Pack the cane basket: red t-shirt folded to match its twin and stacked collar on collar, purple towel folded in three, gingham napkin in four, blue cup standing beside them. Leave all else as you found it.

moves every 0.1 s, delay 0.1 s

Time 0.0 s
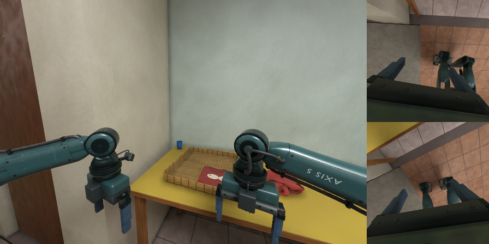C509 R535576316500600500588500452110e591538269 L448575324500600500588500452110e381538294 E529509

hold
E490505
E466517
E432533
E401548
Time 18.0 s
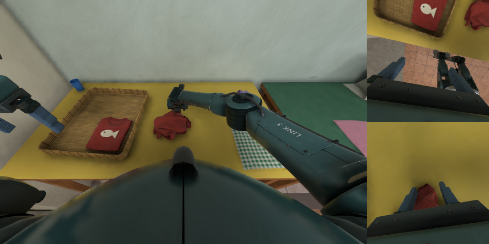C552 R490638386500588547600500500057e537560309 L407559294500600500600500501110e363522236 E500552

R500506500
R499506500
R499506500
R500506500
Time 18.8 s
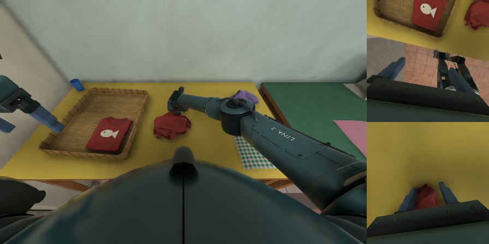C552 R490643386500588547600500500057e534563307 L407559294500600500600500501110e363522236 E500552

R500506500
R500500500
hold
hold
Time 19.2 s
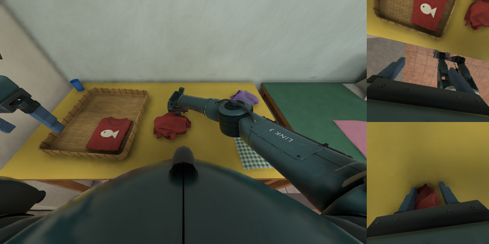C552 R490643386500588547600500500057e533564307 L407559294500600500600500501110e363522236 E500552

hold
hold
hold
R499500499500500500460
R499500499500500500460
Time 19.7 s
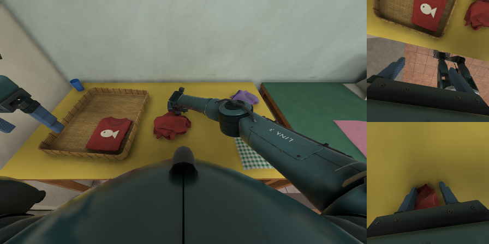C552 R490643386500588547600500500057e533564307 L407559294500600500600500501110e363522236 E500552

R500500500500500500460
R501500500500500500460
R501500500500500500490
R500501500500500500490
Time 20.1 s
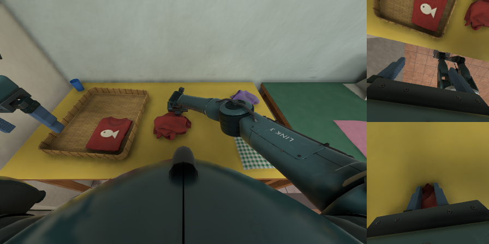C552 R490643386500588547600500500027e533564307 L407559294500600500600500501110e363522236 E500552

R500501501500500500490
R500500500500500500490
R500500500500500500490
R500500500500500500492
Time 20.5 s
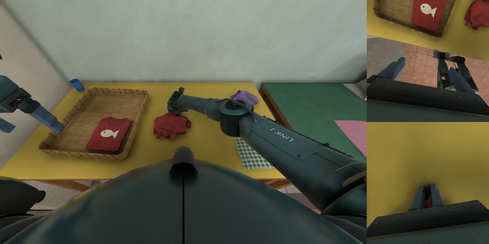C552 R490643386500588547600500500013e533564307 L407559294500600500600500501110e363522236 E500552

R500501500500500500495
hold
hold
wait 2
R500501500500500500490
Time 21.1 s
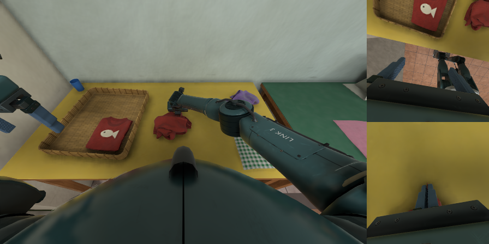C552 R490643386500588547600500500004e533564307 L407559294500600500600500501110e363522236 E500552

hold
hold
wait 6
R501486497
R501472494501500499500
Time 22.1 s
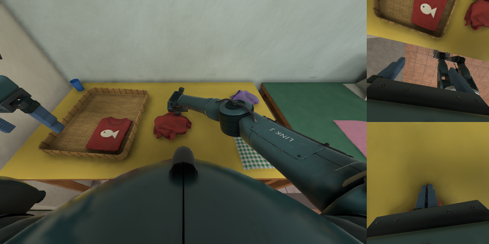C552 R490643386500588547600500500003e533564307 L407559294500600500600500501110e363522236 E500552

R502464493
R501464492501500500500
R501464493
R501465493501500500500
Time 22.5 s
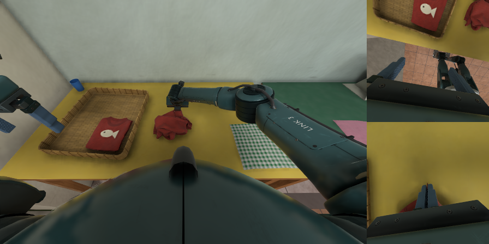C552 R490630383500587549600500500003e545554313 L407559294500600500600500501110e363522236 E500552

R501465493
R501466493501500499500
R501466491502500500500
R502467489503500500500
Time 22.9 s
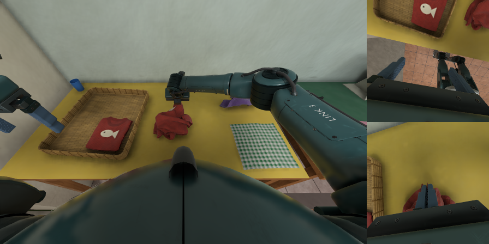C552 R490613379500586550600500500003e553543316 L407559294500600500600500501110e363522236 E500552

R502466489504500500500
R502466488504500500500
R502467488503500500500
R502467488503500499500
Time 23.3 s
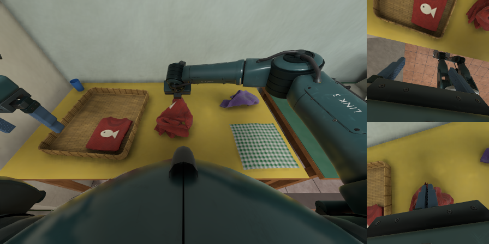C552 R491599374500583555600500500003e560534316 L407559294500600500600500501110e363522236 E500552

R502467488504500499500
R502467488504500500500
R502467489504500500500
R502467489503500500500
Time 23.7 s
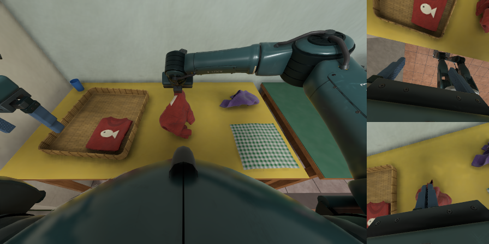C552 R492584369500580560600500501003e563525315 L407559294500600500600500501110e363522236 E500552

R502466488503500500500
R502467488504500500500
R502466490505500500500
R502465493505500500500
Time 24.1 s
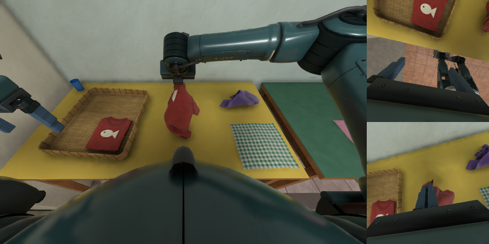C552 R493572365500577564600500501003e566519314 L407559294500600500600500501110e363522236 E500552

R502464494505501500500
R502464494505501500500
R502464494505500499500
R502464494505500499500
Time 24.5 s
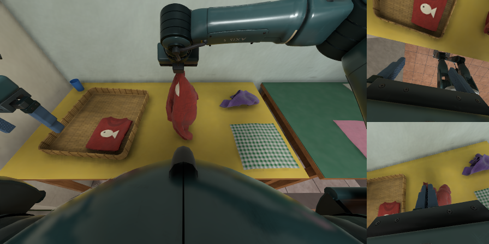C552 R494554362500571570600500500003e568509311 L407559294500600500600500501110e363522236 E500552

R502465493505500500500
R502465493505500500500
R502464494505500500500
R502464494505500500500
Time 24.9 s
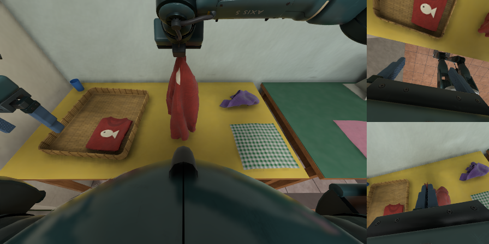C552 R495539359500566575600500500003e569502307 L407559294500600500600500501110e363522236 E500552

R502464494506500500500
R503464493506500500500
R503464493505500500500
R502464494505500500500
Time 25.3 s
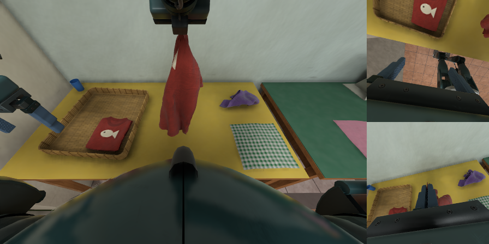C552 R496524356500559581600500500003e571495304 L407559294500600500600500501110e363522236 E500552

R502464494505500500500
R502467494505500500500
R501479496
hold
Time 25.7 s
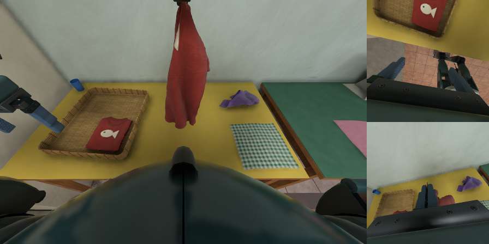C552 R497509354500553585600500500003e571490300 L407559294500600500600500501110e363522236 E500552

R500499500
R500500500
hold
hold
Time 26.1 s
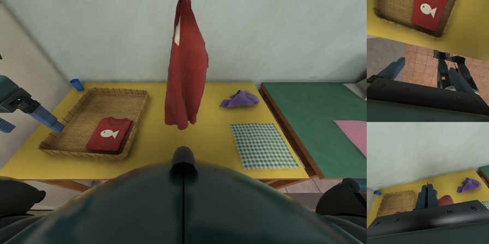C552 R497508354500553585600500500003e571490300 L407559294500600500600500501110e363522236 E500552

hold
hold
hold
E500499
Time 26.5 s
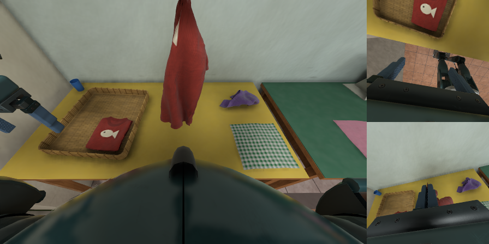C552 R497509354500553585600500500003e571490300 L407559294500600500600500501110e363522236 E500552

E500485
E500461
E500439
E500434
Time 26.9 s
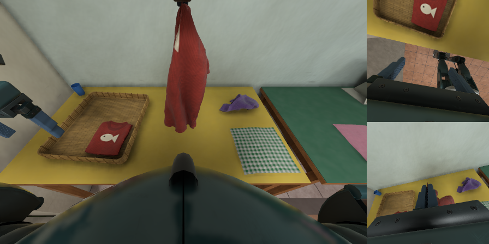C549 R497509353500553585600500500003e571491299 L407560294500600500600500501110e363523235 E500549

E500451
hold
hold
hold
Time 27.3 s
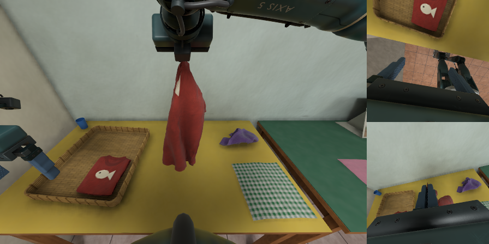C535 R497514350500553585600500500003e571495296 L407564291500600500600500500110e363527233 E500536

hold
hold
hold
hold
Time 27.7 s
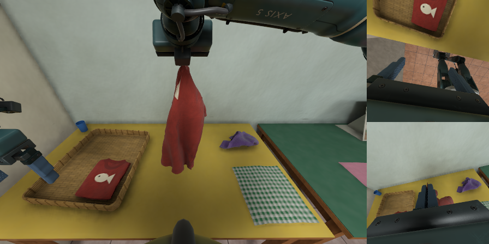C535 R497514350500553585600500500003e571496296 L407565291500600500600500500110e363527232 E500535

hold
hold
hold
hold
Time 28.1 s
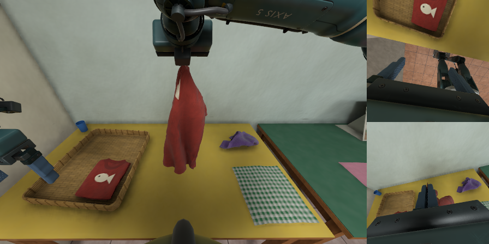C535 R497514350500553585600500500003e571496296 L407565291500600500600500500110e363527232 E500535

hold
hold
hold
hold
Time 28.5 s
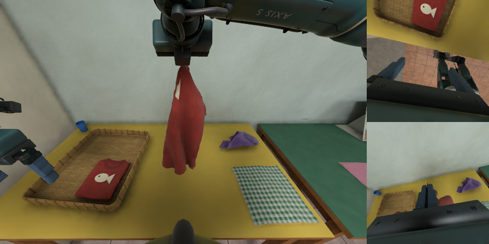C535 R497514350500553585600500500003e571496296 L407565291500600500600500500110e363527232 E500535

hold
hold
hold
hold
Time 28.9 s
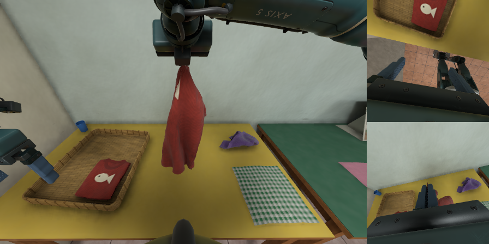C535 R497514350500553585600500500003e571496296 L407565291500600500600500500110e363527232 E500535

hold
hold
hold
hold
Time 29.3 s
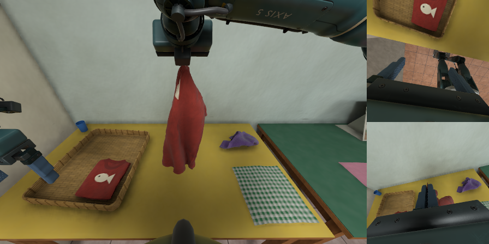C535 R497514350500553585600500500003e571496296 L407565291500600500600500500110e363527232 E500535

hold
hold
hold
L506496510504506497500e500500504
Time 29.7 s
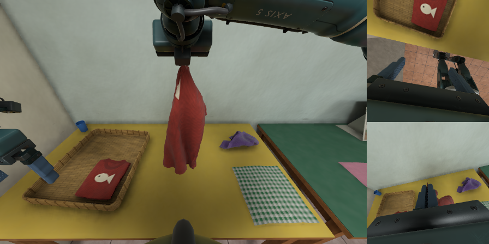C535 R497514350500553585600500500003e571496296 L407565291500600500600500500110e363527232 E500535

L513492519507511493495e500499507
L516490523508513492500
L516489524509514492497
L516489524509514492500
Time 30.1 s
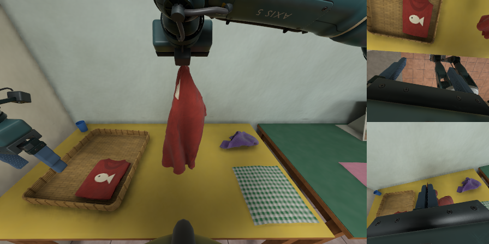C535 R497514350500553585600500500003e571496296 L413561300511599510598491481103e364524235 E500535

L515489524509513491497
L516490523509513491500
L516490522509514492500
L516489522509514492500
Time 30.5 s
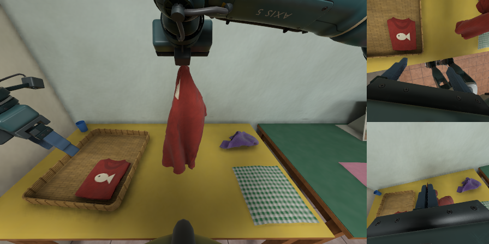C535 R497514350500553585600500500003e571496296 L419557308524595518592484463100e365520237 E500535

L516489522509513492495
L515489522509513492500
L515489522509514491497
L515488522509514491500
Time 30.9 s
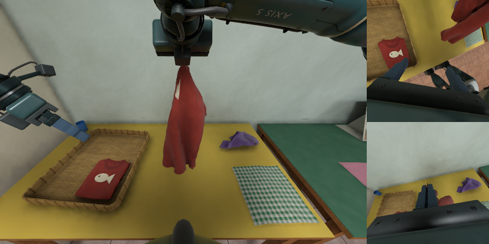C535 R497514350500553585600500500003e571496296 L427552319541588524578480440092e367515242 E500535

L515489522509513492500
L516489522509513492500
L516488521509513492495
L515488521509513492500
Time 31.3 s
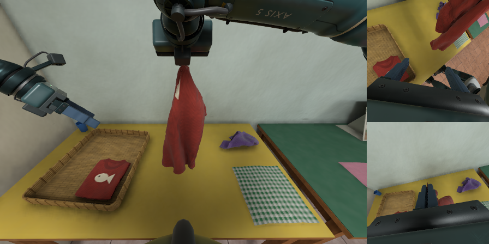C535 R497514350500553585600500500003e571496296 L434547329556579525561480424087e369512248 E500535

L515489521509514492500
L515489521509514492500
L514488520509513492495
L515488520509513491500e506504523
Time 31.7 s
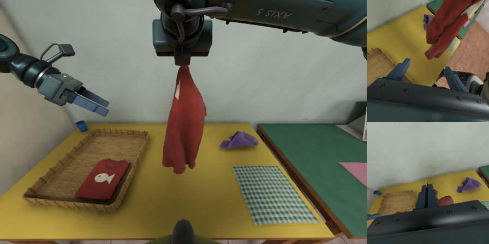C535 R497514350500553585600500500003e571496296 L440542337568570522544484412083e371510255 E500535

L515488520509513491500e506508525
L514489521509514492500
L514489520509514492495
L515488520509513492500
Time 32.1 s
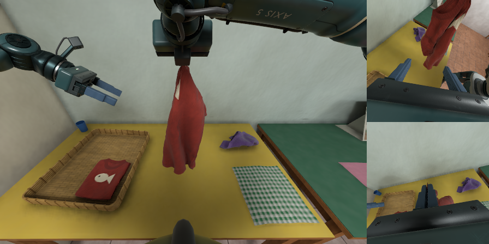C535 R497514350500553585600500500003e571496296 L447537346581557513521493402077e376512268 E500535

L513488519508512493500e512509526
L508493511505508495500e507510518
L502499504502503498500
hold
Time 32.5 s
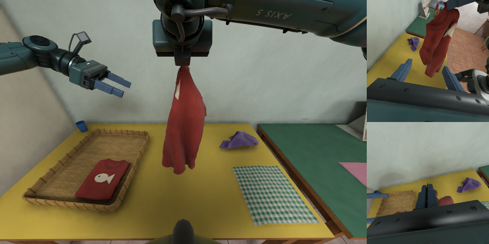C535 R497514350500553585600500500003e571496296 L451534351586550507508500400077e379515276 E500535

L500499499
hold
hold
hold
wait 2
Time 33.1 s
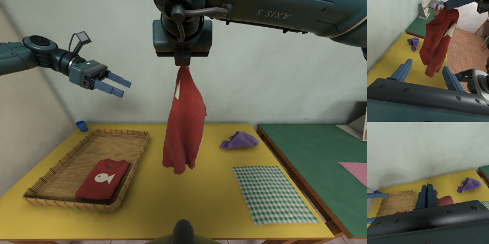C535 R497514350500553585600500500003e571496296 L451534351586550507509500400077e379515276 E500535

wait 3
L498500500500499500500
L495500501500498500500
L491500501500497501500
L487500501500496501500e497495492
L483500501500494501500
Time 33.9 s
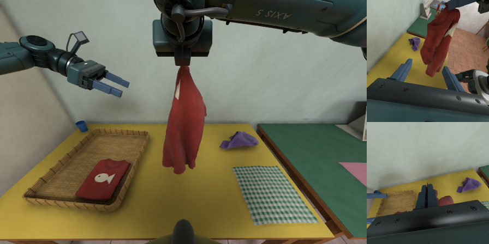C535 R497514350500553585600500500003e571496296 L448534352586551510512500401077e378514274 E500535

L480499501499493501500
L476500500499492501500e492498485
L472500500499490500500e491497481
L470500499499489499500e491497480
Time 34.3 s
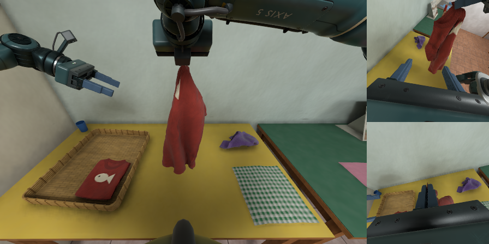C535 R497514350500553585600500500003e571496296 L438534352583552519523499403077e375513267 E500535

L467502499499489499500e491500479
L466503497498488498500e490502477
L465505496498487497500e489505476
L464506495498487496500e489507475
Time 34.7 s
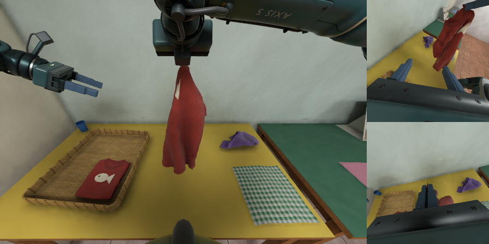C535 R497514350500553585600500500003e571496296 L426534351581551531538497407077e371513260 E500535

L465509494497487495500e489512476
L467512493497488493500e490514476
L470515493496488492500e491516477
L474517493496489491500e492519479
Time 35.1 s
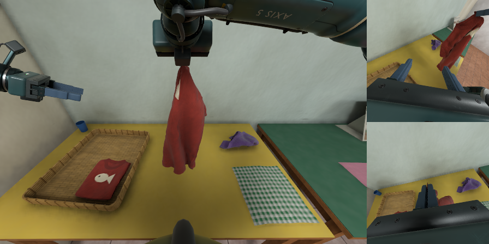C535 R497514350500553585600500500003e571496296 L409539348577545546556488418077e366520247 E500535

L480519493496490490500e492524481
L486522494496491488500e493527484
L493523496496493488500e495527488
L500523497496496488500e496529493
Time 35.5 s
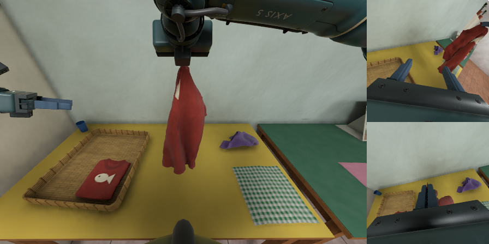C535 R497514350500553585600500500003e571496296 L401548345576535555564474428077e363531240 E500535

L507522498497499489500e497529498
Re500502500 L512519498499502491500e499527501
L516517498500505492500e500526505
L520512499502507494500e501521509
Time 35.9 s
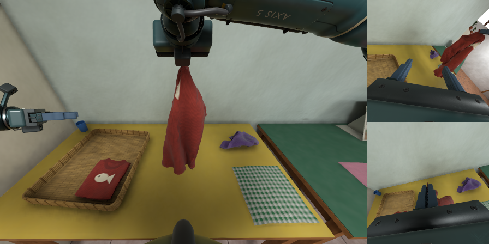C535 R497514350500553585600500500003e571496296 L404556344580525554560462429077e363543240 E500535

L524509500504510496500e503522515
L526508499505511497500e504519517
L526505498506512498500e504514517
L528503498507513500500e504509519
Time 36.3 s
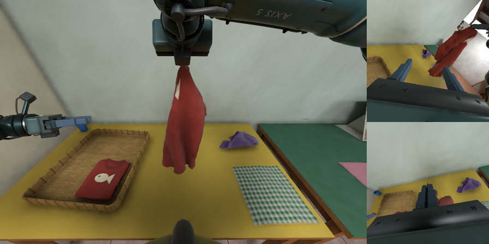C535 R497514350500553585600500500003e571496296 L412560344587518545548463421077e364550244 E500535

L529501499507514501500e505507521
L529499498507514501500e506505521
L529498497507514501500e507505522
L529498497507513502500e507501523
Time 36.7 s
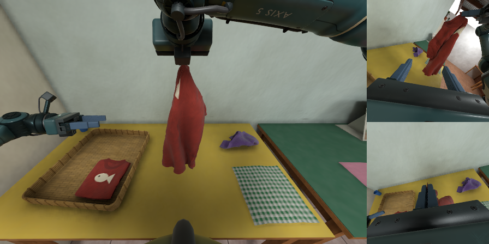C535 R497514350500553585600500500003e571496296 L426561343595514526529473408077e367553256 E500535

L528497497507513503500e507497523
L526496496507513503500e507494522
L524496496507512503500e507492521
L521496496507511504500e507492519
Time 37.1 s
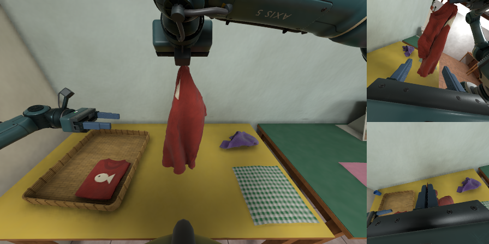C535 R497514350500553585600500500003e571496296 L438559342598516509511483402077e369551265 E500535

L518496495506511504500e507490518
L517497495505510504500e506488515
L515497496505509504500e506488514
L512497496505508505500e506489513
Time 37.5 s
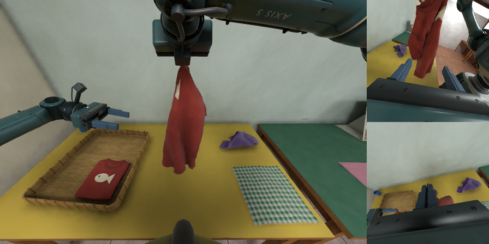C535 R497514350500553585600500500003e571496296 L446558340598522495497492400077e372546272 E500535

L509497496504507504500e505491510
L508498496504506503500e504491508
L506498497503505503500e504491508
L505498498502504503500
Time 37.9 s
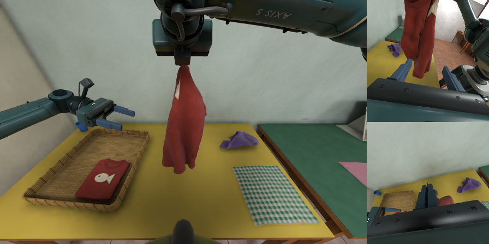C535 R497514350500553585600500500003e571496296 L450556339595528487487498401077e374542276 E500535

L504499499502503502500
L502499499501502501500
L501499499501501501500
hold
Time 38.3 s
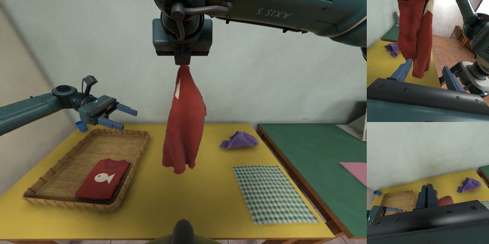C535 R497514350500553585600500500003e571496296 L451556338594531484483500401077e375541277 E500535

L500500500
hold
hold
R499500496501495500500
R498501493501490500500
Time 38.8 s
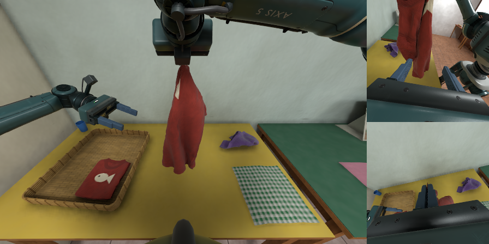C535 R497514349498553585600500503003e572496296 L451556338594531484483500401077e375541277 E500535

R498502491500487500500
R497502491500487500500
R497502491500487500500
R497501491500487500500
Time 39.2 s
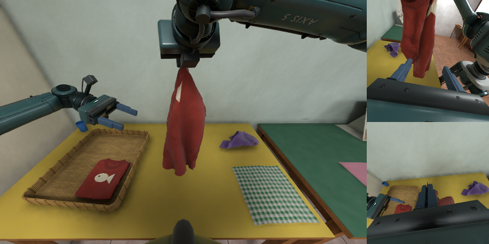C535 R495515346484552584598500519003e577498296 L451556338594531484483500401077e375541277 E500535

R497501491500487500500
R497502491500487500500
R497502491500487500500
R498501490500487500500
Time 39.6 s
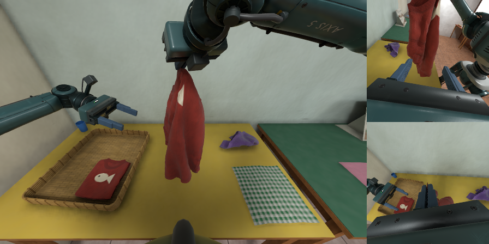C535 R494515341466552578592500540003e586503295 L451556338594531484483500401077e375541277 E500535

R498501490500487500500
R497501490500487500500
R497502490500487500500
R497502490500487500500
